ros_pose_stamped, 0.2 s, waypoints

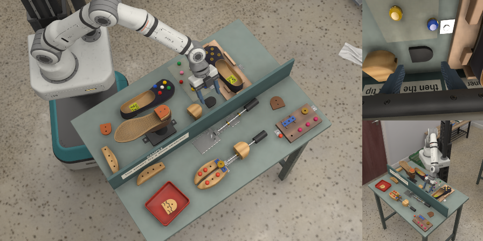R 328 596 48, 43 19 -88, -41 91 0, 66. Camera 1130 405 1766, -39 3 -92, 17 98 -4
pose: {position: {x: 0.3281, y: 0.5962, z: 0.0484}, orientation: {x: -0.202, y: 0.950, z: 0.049, w: 0.235}}
gripper: {position: 0.0659}

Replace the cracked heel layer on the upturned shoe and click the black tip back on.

pose: {position: {x: 0.3336, y: 0.5983, z: 0.0301}, orientation: {x: -0.201, y: 0.950, z: 0.050, w: 0.235}}
